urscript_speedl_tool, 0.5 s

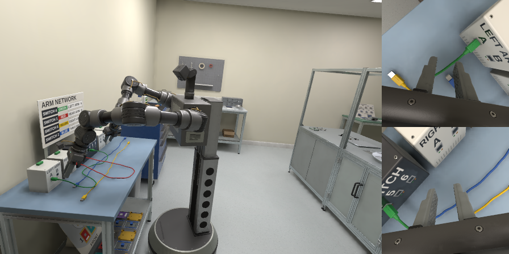R -541 526 1357, -45 85 29, 59 4 81, 27. L -546 522 869, -37 90 -21, -57 -5 82, 27. Base. Camera 1476, 2 27 96, 100 -9 0

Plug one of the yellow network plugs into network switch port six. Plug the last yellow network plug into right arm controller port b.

speedl(in_tool([0.045, 0.178, 0.022, -0.35, -0.07, 0.56]), a=5) # right
rq_move(192) # right
speedl(in_tool([-0.049, -0.061, -0.027, 0.33, 0.07, -0.62]), a=5) # left
rq_move(192) # left
set_base([0.000, 0.000, 0.000])
